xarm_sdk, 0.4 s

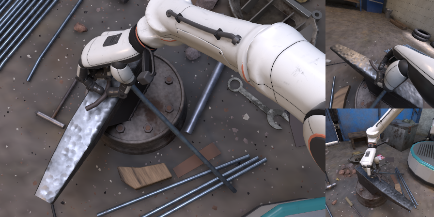R 427 639 287, -35 2 -94, 6 100 0, 0, tips 24 53 154, 27 79 156, 9 64 89, -14 62 79, -32 59 72. Camera 192 435 1084, 28 7 -96, 23 -97 -1
arm.set_servo_cartesian([426.5, 638.9, 287.0, 180.0, -20.4, 176.7])
arm.set_gripper_position(0)
arm.move_thumb(24.1, 53.1, 154.2)
arm.move_index(26.6, 78.7, 156.4)
arm.move_middle(9.1, 63.8, 88.6)
arm.move_ring(-14.4, 61.7, 78.8)
arm.move_little(-31.8, 59.3, 71.6)

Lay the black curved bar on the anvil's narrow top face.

arm.set_servo_cartesian([426.0, 639.9, 258.2, 180.4, -19.9, 177.1])
arm.move_thumb(29.9, 76.2, 141.2)
arm.move_index(30.7, 56.7, 141.5)
arm.move_middle(9.1, 63.8, 88.7)
arm.move_ring(-14.7, 61.9, 78.7)
arm.move_little(-31.1, 59.3, 71.7)
